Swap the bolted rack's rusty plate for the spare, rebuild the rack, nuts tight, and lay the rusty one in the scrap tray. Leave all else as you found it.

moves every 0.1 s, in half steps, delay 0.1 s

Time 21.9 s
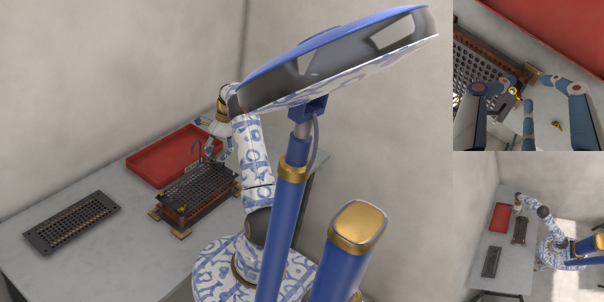C538 R507760572484597481564525573049t500468646i528516646m472516646e525666510

R510500467
R524498466
R538498480
R544498503
R537500526t500501500
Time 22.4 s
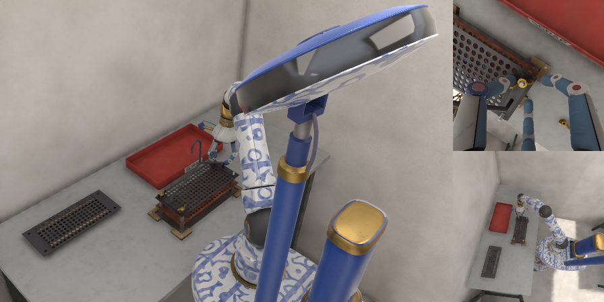C538 R512760567483597482564524573049t500467647i528516646m472516646e527661506

R518500542
R495500546t500504499
R472500535t500505499
R454500519
R452500493
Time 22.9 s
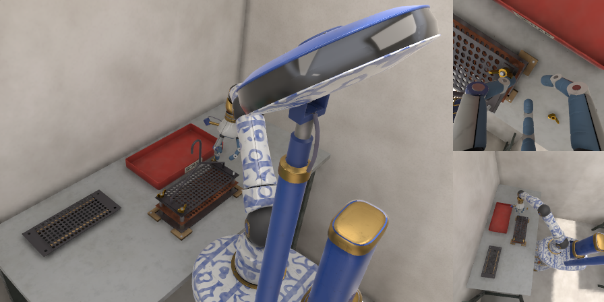C538 R516760574484597481563525573049t500467647i528516646m472516646e528668512

R461500472
R483498456
R503498452t500496501
R528498465t500495501
R544498483
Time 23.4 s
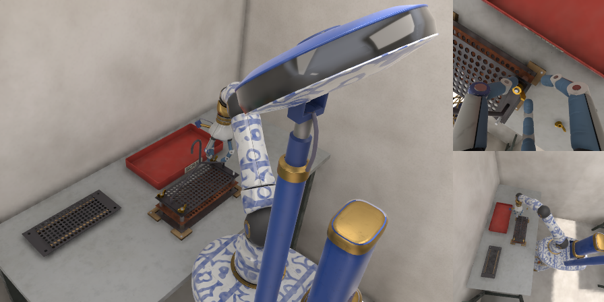C538 R508760569483597482564525573047t500471646i528516646m472516646e525663507

R545498509t500498500
R537500530
R513500544t500502500
R491500545t500504499
R468500533t500505499
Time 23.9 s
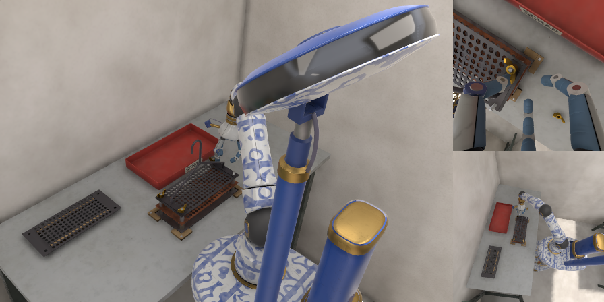C538 R517760571483597481564525573052t500463647i528516646m472516646e529665510

R450500517t500504499
R453500489t500502500
R463500468
R485498454t500498501
R509498453t500496501
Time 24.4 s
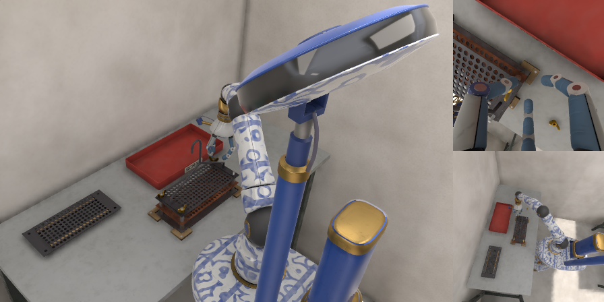C538 R508760573484597482564525573046t500472646i528516646m472516646e525667510

R532498467t500495501
R545498489t500496501
R545500515
R533500532
R509500543
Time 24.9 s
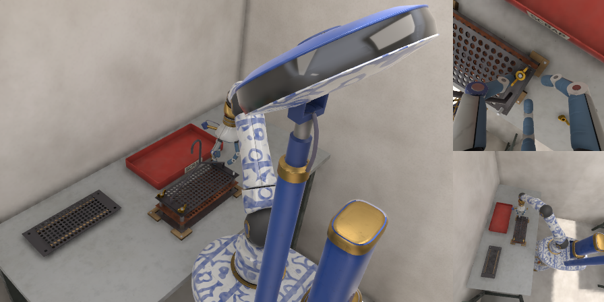C538 R515759568483597482564525573051t500465647i528516646m472516646e528661507

R487500545t500504499
R465500530t500505499
R449500511t500504499
R453498485
R467498466
